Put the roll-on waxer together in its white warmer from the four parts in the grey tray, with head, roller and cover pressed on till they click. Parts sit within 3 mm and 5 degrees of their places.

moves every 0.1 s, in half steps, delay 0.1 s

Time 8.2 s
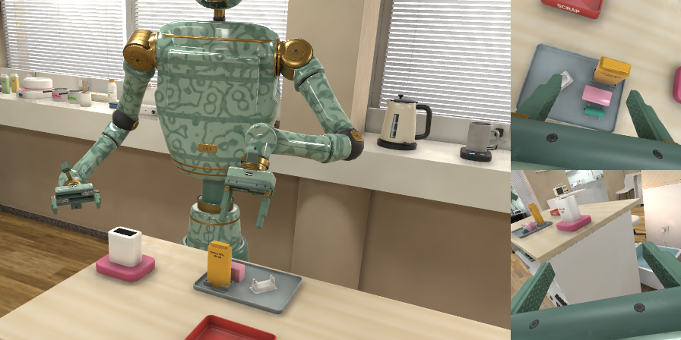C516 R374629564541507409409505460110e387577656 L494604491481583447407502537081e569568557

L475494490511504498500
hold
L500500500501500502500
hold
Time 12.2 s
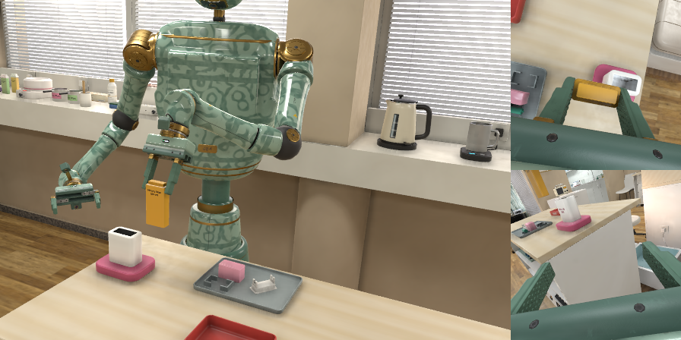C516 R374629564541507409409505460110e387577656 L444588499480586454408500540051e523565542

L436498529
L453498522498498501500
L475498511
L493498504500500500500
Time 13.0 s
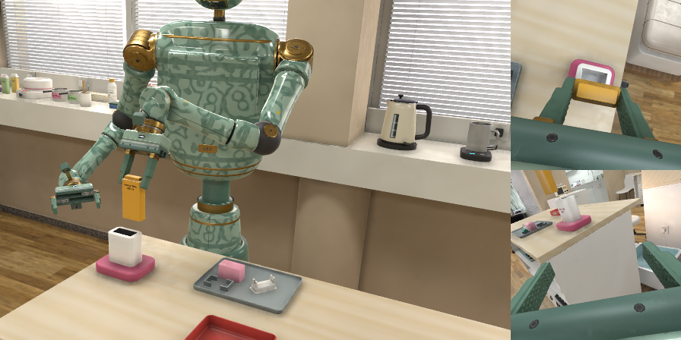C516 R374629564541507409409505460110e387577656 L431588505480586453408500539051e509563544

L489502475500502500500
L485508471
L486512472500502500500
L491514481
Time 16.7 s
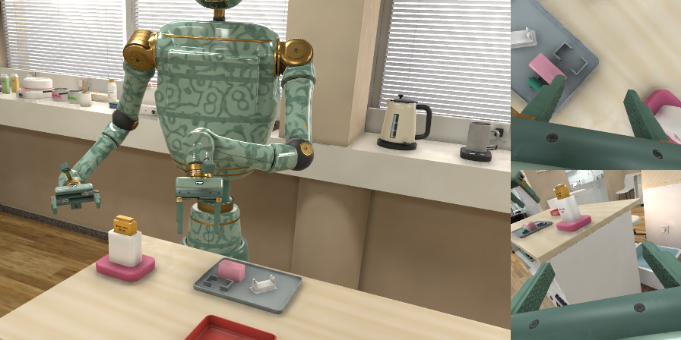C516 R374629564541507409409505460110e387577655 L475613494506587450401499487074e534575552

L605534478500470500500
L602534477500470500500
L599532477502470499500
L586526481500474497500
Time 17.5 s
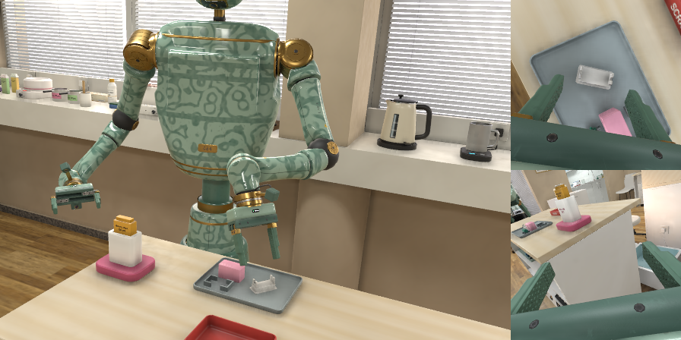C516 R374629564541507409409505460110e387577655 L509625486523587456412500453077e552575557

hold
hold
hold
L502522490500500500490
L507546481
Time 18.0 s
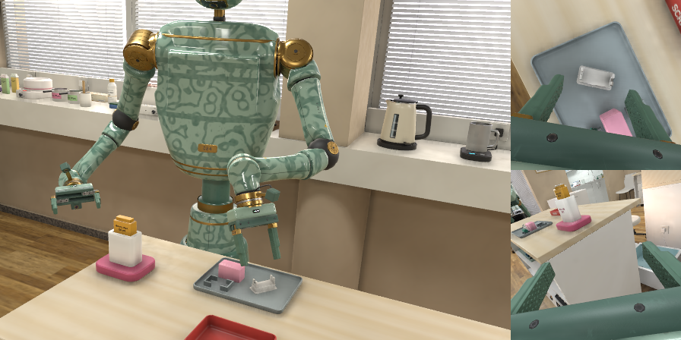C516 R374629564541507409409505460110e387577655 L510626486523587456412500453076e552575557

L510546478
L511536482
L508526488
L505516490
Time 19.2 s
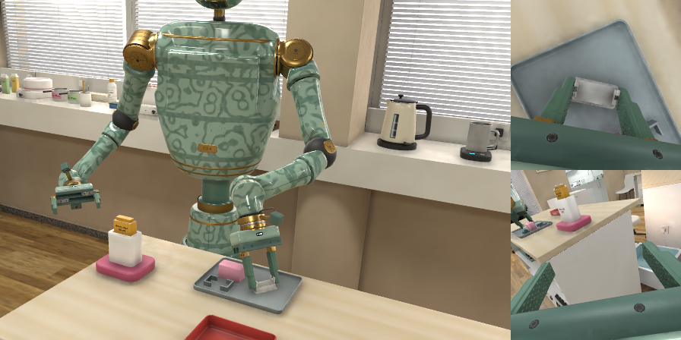C516 R374629564541507409409505460110e387577655 L512637481523587456412499453051e550574554

L501476502500500500490
L498452501500504500500
L489430502500512500500
L474418507502522499500
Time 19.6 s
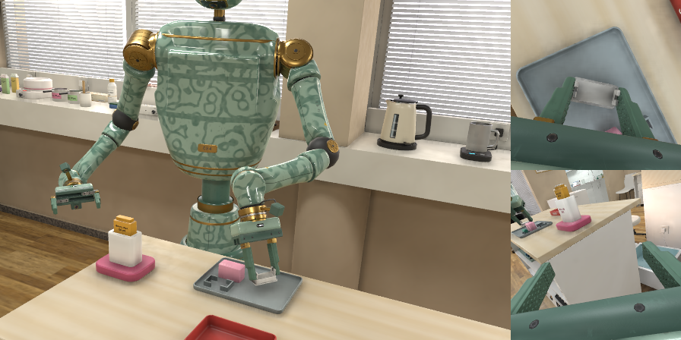C516 R374629564541507409409505460110e387577655 L512630481522587455411499455051e552574555

L448424513502528499500
L424438519500530500500
L408450525500530500500
L405458527500528500500
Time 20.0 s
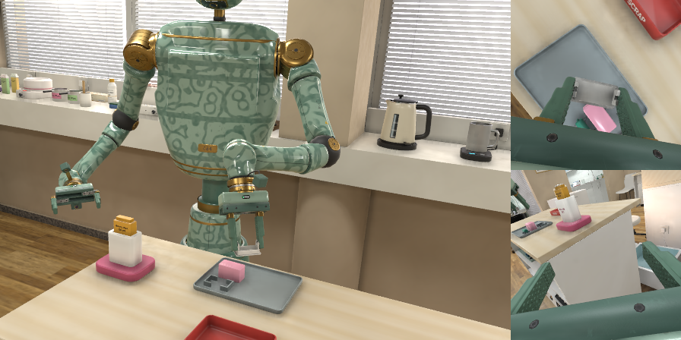C516 R374629564541507409409505460110e387577655 L499615484512587452403500475051e552572553

L405462527500528500500
L405462527500528500500
L403464529500528500500
L401464530500528500500
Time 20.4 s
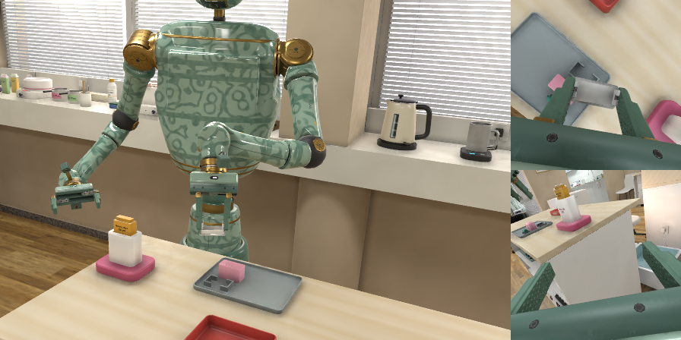C516 R374629564541507409409505460110e387577655 L478606490502587450400500496051e542572550

L400470531500528500500
L400474531500528500500
L400482531500528500500
L400486531501528502500
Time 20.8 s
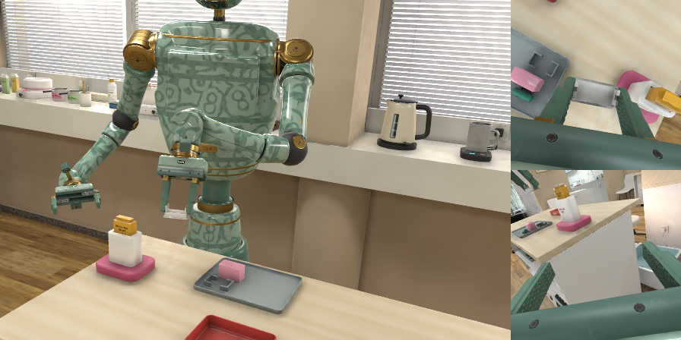C516 R374629564541507409409505460110e387577656 L456600497492587451401501517051e528570547

L403490529501528502500
L410494528498526501500
L429498522498520501500
L449500518501514502500
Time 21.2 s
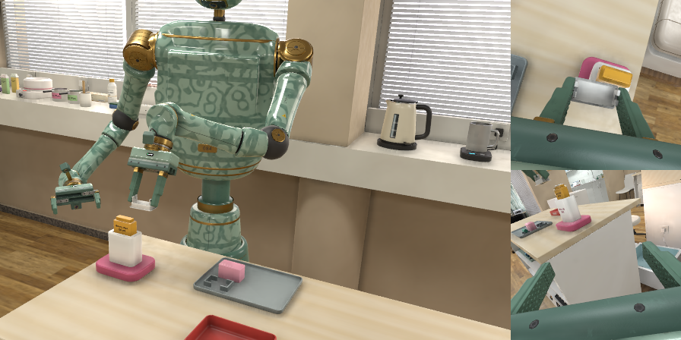C516 R374629564541507409409505460110e387577656 L435598503482587453407501536051e515566545

L474500509501508502500
hold
hold
hold
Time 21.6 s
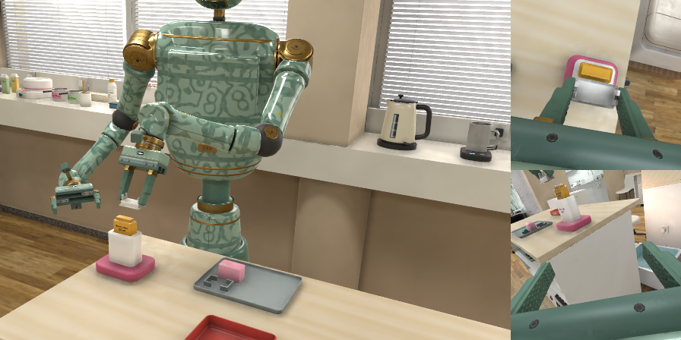C516 R374629564541507409409505460110e387577656 L430598504479587455409500541051e511565545

L495500488
L490502477
L489504472
L491510474
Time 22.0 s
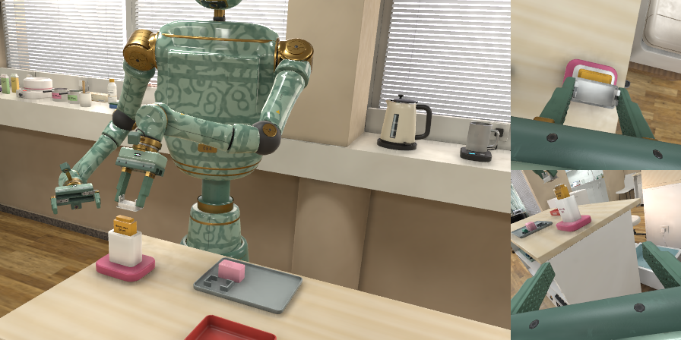C516 R374629564541507409409505460110e387577656 L429599501480587455409500541051e509563544

L493512480
L495512485
L498514494
L500516500
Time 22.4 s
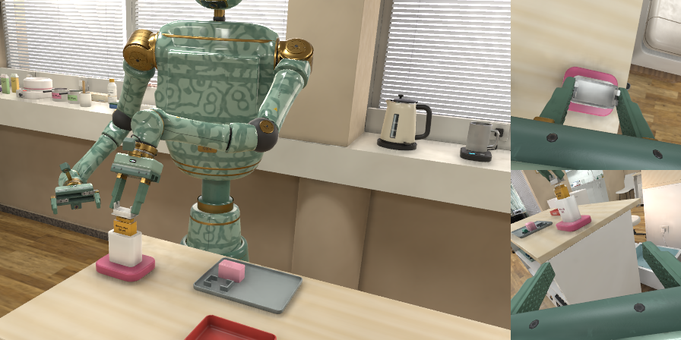C516 R374629564541507409409505460110e387577656 L427602497480587455409500541051e507561543

L501518502
L502518499
L502522499
L503528500
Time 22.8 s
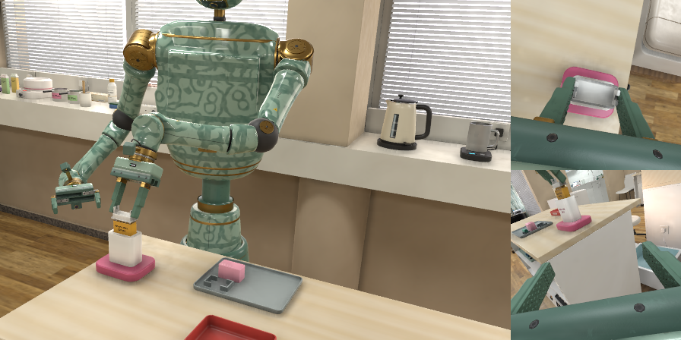C516 R374629564541507409409505460110e387577655 L427604497479586454409500541051e507562544

L503534500503500497500
L502538499
L503532500505498496500
L503532500
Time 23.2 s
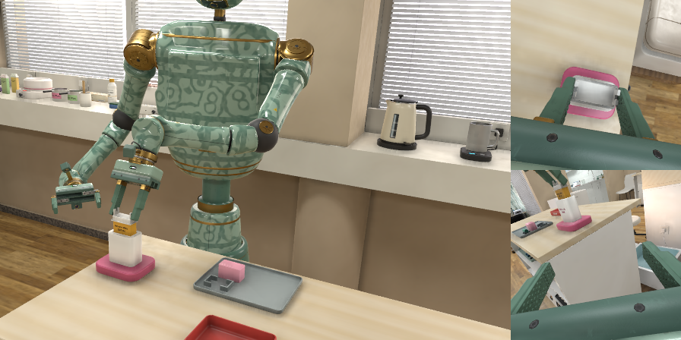C516 R375629564541507409409505460110e387577655 L427606497479586453409500541051e507562544

hold
hold
L497502497500500500500
hold
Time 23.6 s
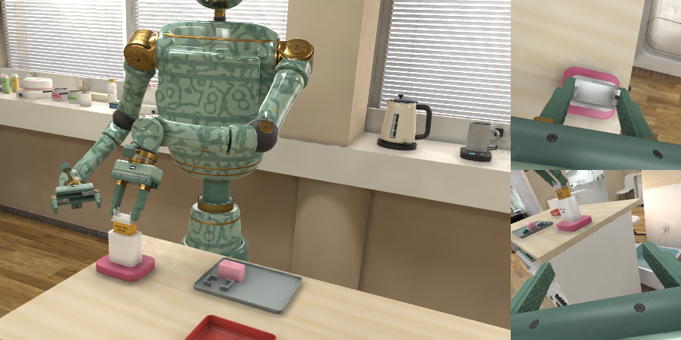C516 R375629564541507409409505460110e387577655 L427606497480586453409501541051e507562544

R499500498
hold
hold
L500502497
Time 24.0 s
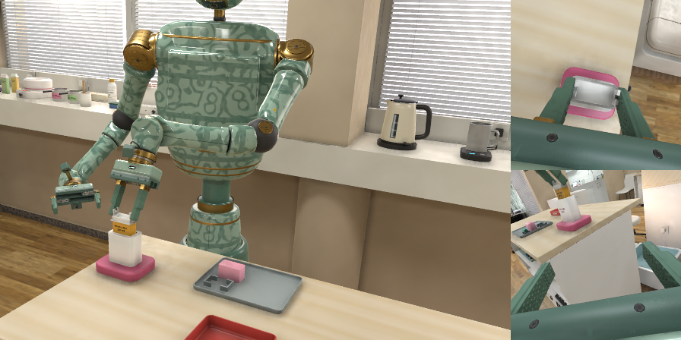C516 R374629564541507409409505460110e387577655 L427606497480586453409501541051e507562544

L502498499501500502500
L503494500504500502500
L503492500
L503492500
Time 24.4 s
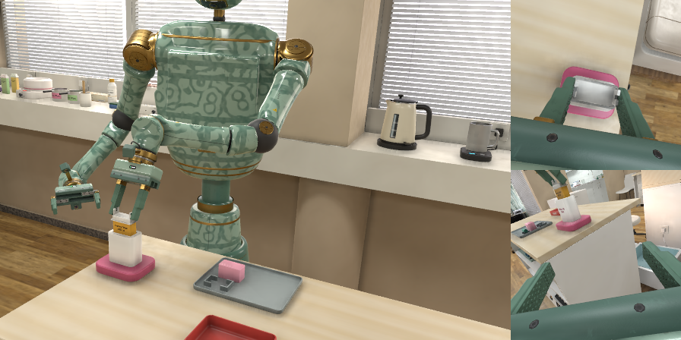C516 R374629564541507409409505460110e387577655 L427605497479587455409499541051e507562544

hold
L501496502
hold
hold
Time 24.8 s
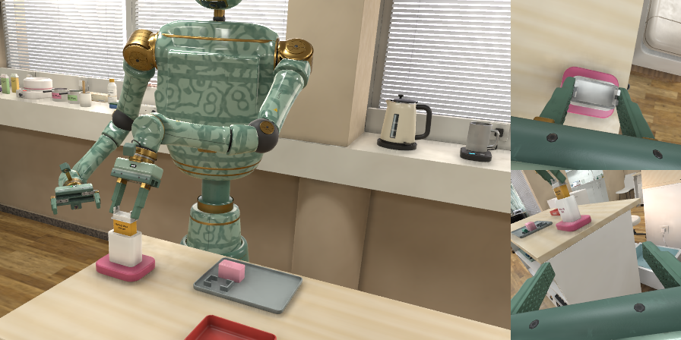C516 R374629564541507409409505460110e387577655 L427604497479587455409499541051e508562544

L501506502
L501510502500498500516
L501508502
hold
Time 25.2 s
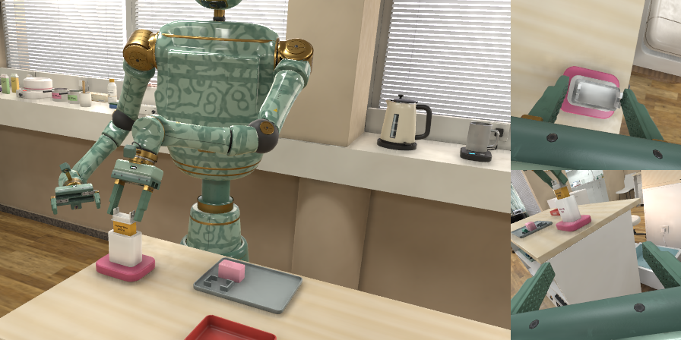C516 R374629564541507409409505460110e387577655 L427606497479587454408499540067e508562544

L500500500
L501496502
L505476512
L515458524500502500505
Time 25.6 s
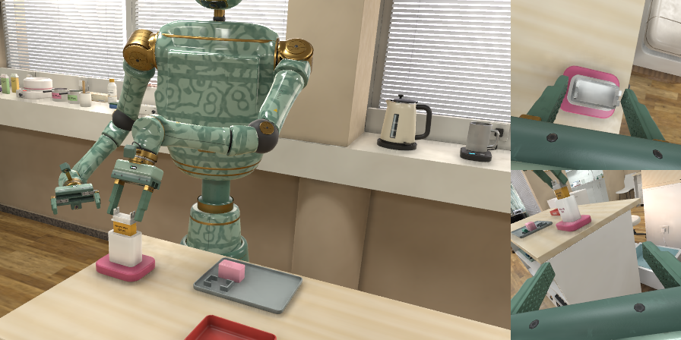C516 R374629564541507409409505460110e387577655 L428605497479587455408499540067e508562544

L539454530
L566464527502500499505
L587498512
L598530497502500499503
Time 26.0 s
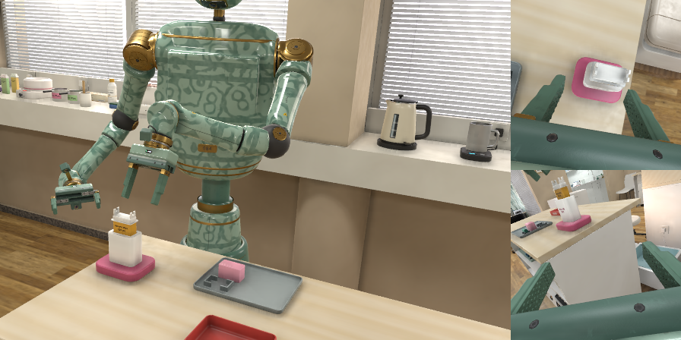C516 R374629564541507409409505460110e387577655 L438596503478587455409499541074e516565544

L601546489
L601548489502500499503
L600548490
L599546489499502498500
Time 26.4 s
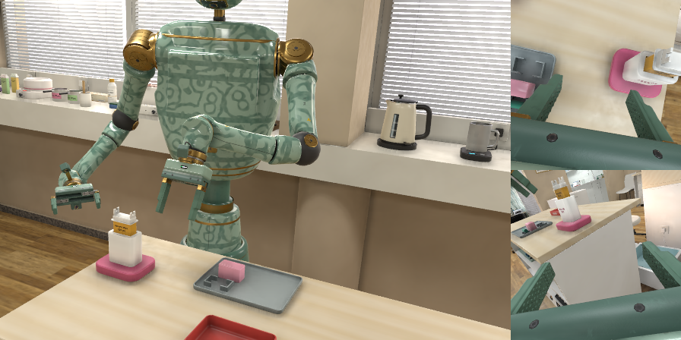C516 R374629564541507409409505460110e387577655 L459606501479587455409499541080e537570546

L599546489e590502528
L600546490500500500505e586498532
L596544491502500499500e579490530
L587540491
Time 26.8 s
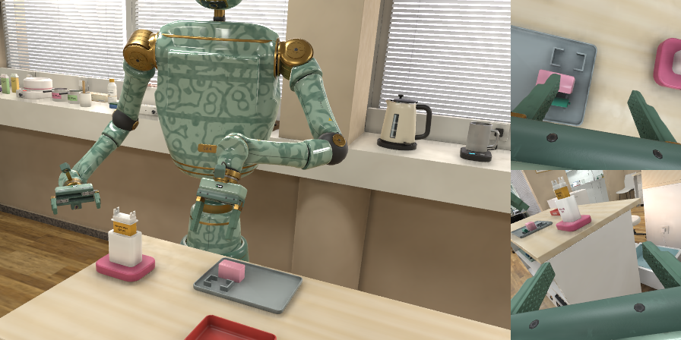C516 R374629564541507409409505460110e387577655 L481616499479587455409500542085e557570552

L572534491
L553524494
L527512498
hold
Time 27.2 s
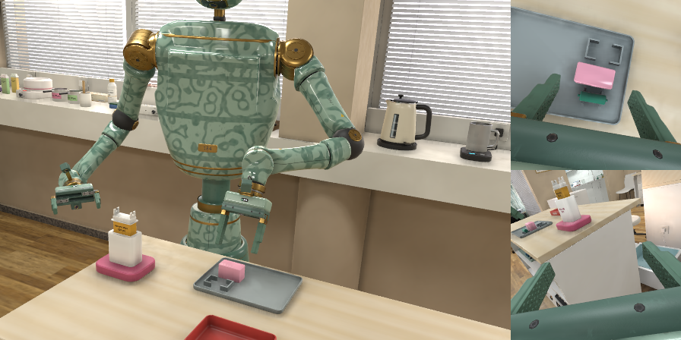C516 R374629564541507409409505460110e387577655 L495623497479587456409500542085e569567556

L500500500
hold
L499502498500500500489
L492522491500502500500
L486542481
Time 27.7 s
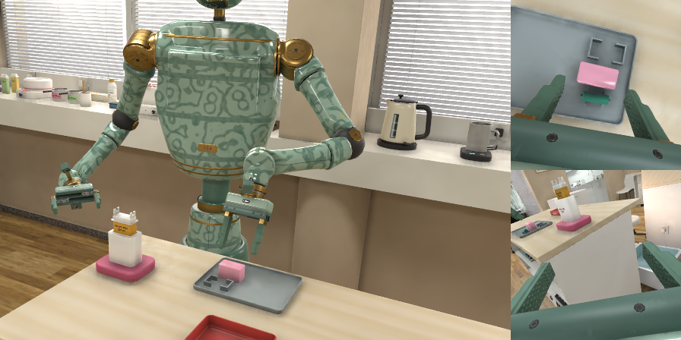C516 R374629564541507409409505460110e387577655 L495624497479587456409500542074e569567557

L487544476
L491536481
L495526488
L496516493
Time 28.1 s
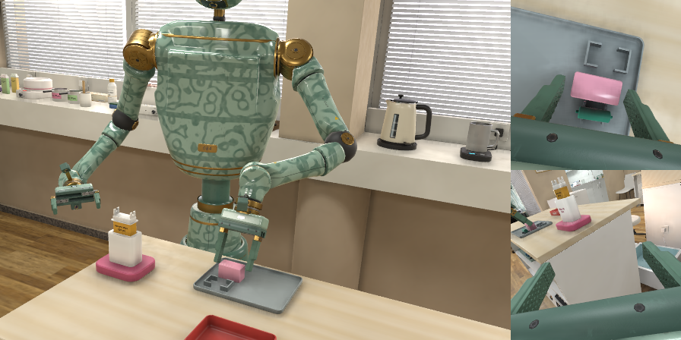C516 R374629564541507409409505460110e387577655 L492633493479587456410500543074e564569555

L496508495
L499504498
hold
hold
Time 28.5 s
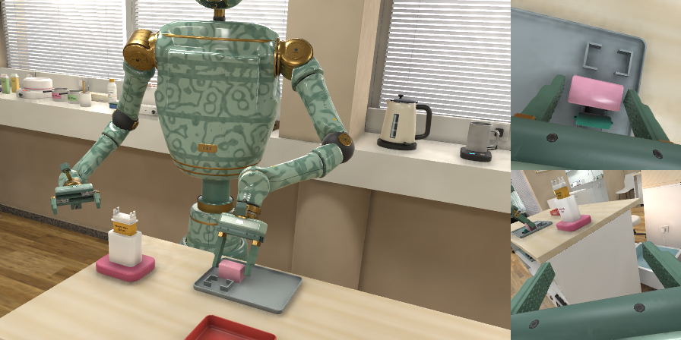C516 R374629564541507409409505460110e387577655 L492635492479587456410500543074e562570555

L500500500500500500460
L500500500500500500460
L500498500500500500460
L500498500500500500490
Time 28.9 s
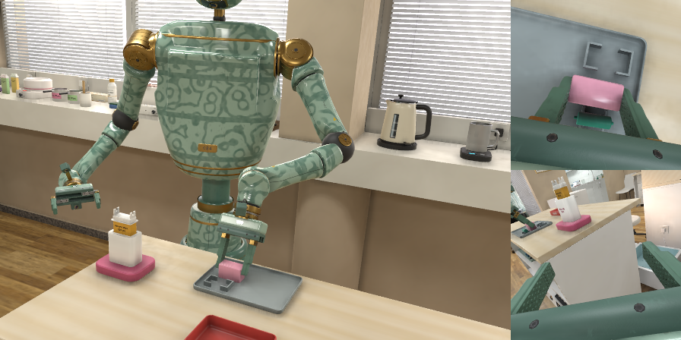C516 R374629564541507409409505460110e387577655 L492635492479587456410500543057e562570555

L500500500500500500490
L500500500500500500490
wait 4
R522494489504496505497 L501476502
R546488476507492508492 L506452498
R566484466510490512500 L528442486
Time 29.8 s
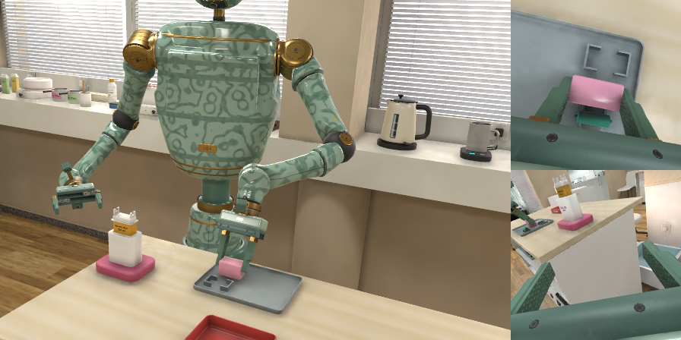C516 R377628562542509410409503458102e387576656 L492631492479587456410500543057e563569555

R578482459515488514494 L553444473
R585480455516484515500 L572462461
R588482452516484515495 L583480452
R588484452516484515500 L587492451498500501500
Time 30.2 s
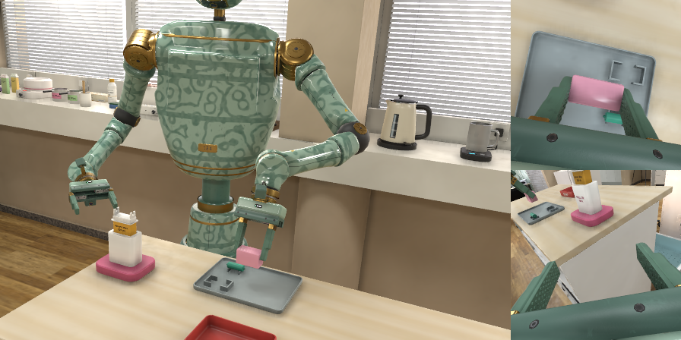C516 R395625553549523416414499449091e387575659 L504622485479587456410500543057e571562553

R590484451516484518494 L589494450
R590486454516484518500e439498455 L584498453e525480505
R590488454516484515494e448506440 L577498457e517484501
R590490454516484515500e478522432 L562498465e511486501
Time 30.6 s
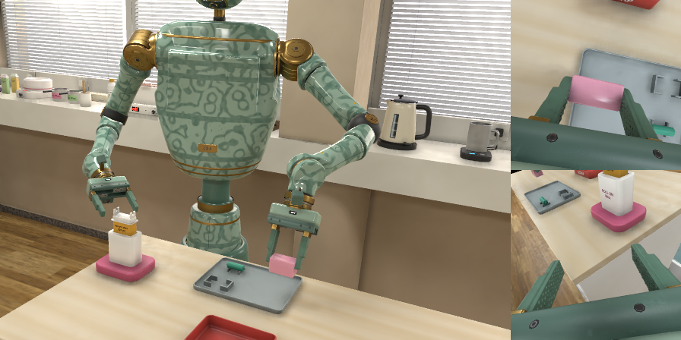C516 R415622543554539426421495439079e377574653 L523621475478587456410500543057e578556554

R590492454516482515495e515538432 L546496473
R588496452517484517500 L526498488
R586498452516484518494
R584498453516484518500
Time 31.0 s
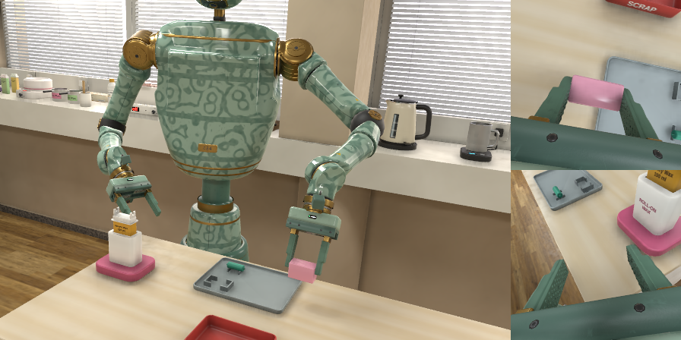C516 R434620532557553438429493430068e379581638 L531621470478587455410500543057e580554554

R587500454516484518494
R588502452517484517500
R591500453516484515495e501496361
R588504452514484517500e477470340
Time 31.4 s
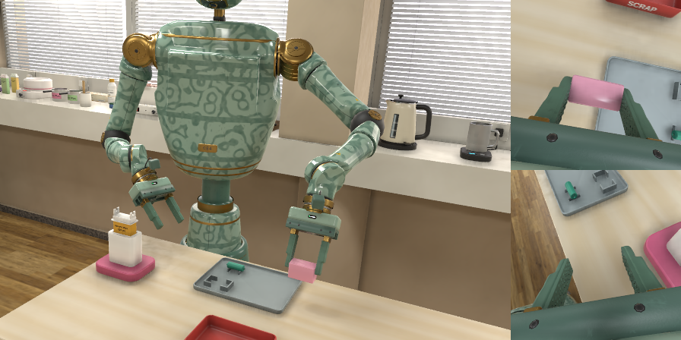C516 R454620522556567452439494421057e389588617 L531621470479587455410500543057e580554554

R580510455516484518494e505464350
R583510455517484517500e539464368
R587508457516484515495e554456373
R584510459516486515500e560444379
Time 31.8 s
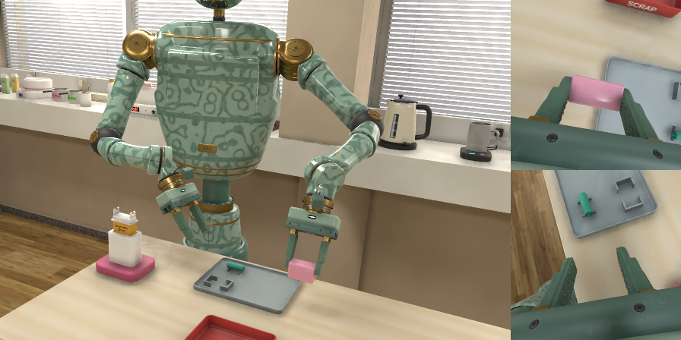C516 R473622512551579467450496414046e391582585 L531621470479587455410500543057e580554554

R575510461515486514500e564438397
R559508467511488509500e561444423
R541504477507492508500e547458451
R521502490e526478475
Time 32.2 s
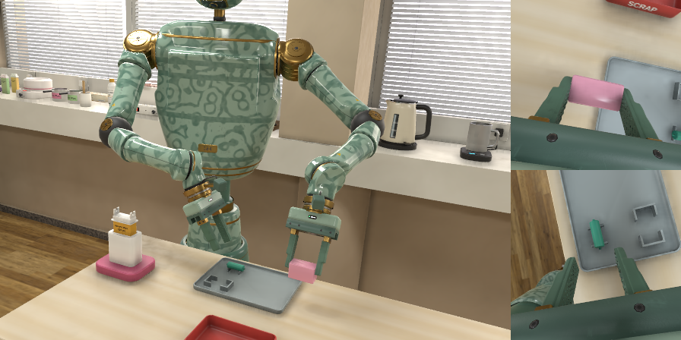C516 R488625504545586479458500409046e405569563 L531621470478587455410500543057e580554554

R507500499500500500497
R500498503502500499497
hold
hold
